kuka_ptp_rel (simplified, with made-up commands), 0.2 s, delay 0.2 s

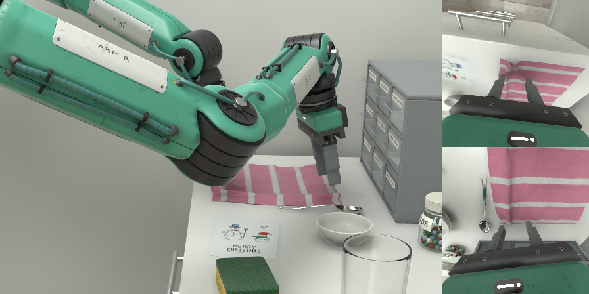R joints 58 29 -48 67 42 -92 56, 764 -325 45, 18 -14 -97, 54 84 -2, 46. L joints 91 -10 -116 62 -84 53 -154, 644 -199 46, 19 -20 -96, 74 68 0, 46. Torso joints 624. Camera -222 -1051 440, 68 68 -28, 71 -70 2

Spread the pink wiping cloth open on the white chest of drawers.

R: PTP_REL {A1 0.06, A2 -0.35, A3 0.25, A4 -0.21, A5 -0.63, A6 -0.59, A7 2.43}
L: PTP_REL {A1 0.04, A2 -0.03, A3 0.04, A4 -0.05, A5 0.05, A6 0.06, A7 -0.04}
